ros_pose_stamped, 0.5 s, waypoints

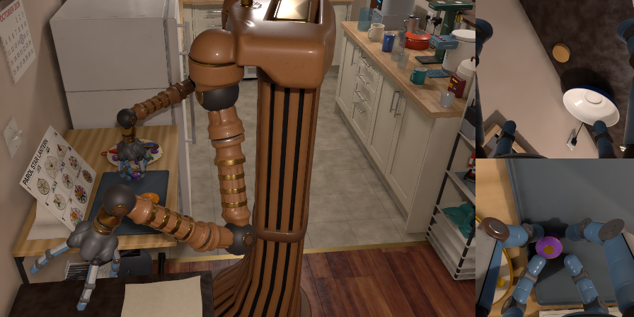R 551 -140 25, 0 0 -100, 58 81 0, 48, tips 0 -34 179, 33 0 178, 0 34 179, -34 0 179. L 413 627 245, 52 12 -85, -69 -53 -50, 195, tips 0 110 179, 110 0 179, 0 -110 179, -110 0 179. Base. Camera -169 1426 1192, 13 -83 -55, -99 -16 0
right_pose: {position: {x: 0.5508, y: -0.1401, z: 0.0250}, orientation: {x: -0.307, y: -0.952, z: 0.000, w: 0.001}}
right_gripper: {position: 0.0476}
right_thumb: {thumb_x: 0.0000, thumb_y: -0.0335, thumb_z: 0.1788}
right_index: {index_x: 0.0331, index_y: 0.0005, index_z: 0.1783}
right_middle: {middle_x: 0.0000, middle_y: 0.0336, middle_z: 0.1787}
right_ring: {ring_x: -0.0338, ring_y: 0.0001, ring_z: 0.1791}
left_pose: {position: {x: 0.4135, y: 0.6267, z: 0.2454}, orientation: {x: -0.849, y: 0.451, z: -0.207, w: 0.183}}
left_gripper: {position: 0.1954}
left_thumb: {thumb_x: 0.0000, thumb_y: 0.1098, thumb_z: 0.1788}
left_index: {index_x: 0.1098, index_y: 0.0000, index_z: 0.1788}
left_middle: {middle_x: 0.0000, middle_y: -0.1098, middle_z: 0.1788}
left_ring: {ring_x: -0.1098, ring_y: 0.0000, ring_z: 0.1788}
base: {forward: 0.0000, left: 0.0000, turn_left: 0.000}

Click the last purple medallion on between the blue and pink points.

right_pose: {position: {x: 0.5502, y: -0.1343, z: 0.0244}, orientation: {x: -0.307, y: -0.952, z: 0.000, w: 0.001}}
right_thumb: {thumb_x: 0.0000, thumb_y: -0.0330, thumb_z: 0.1790}
right_middle: {middle_x: -0.0001, middle_y: 0.0338, middle_z: 0.1788}
right_ring: {ring_x: -0.0338, ring_y: -0.0005, ring_z: 0.1791}
left_pose: {position: {x: 0.4135, y: 0.6267, z: 0.2455}, orientation: {x: -0.849, y: 0.451, z: -0.207, w: 0.184}}
left_ring: {ring_x: -0.1099, ring_y: 0.0000, ring_z: 0.1788}
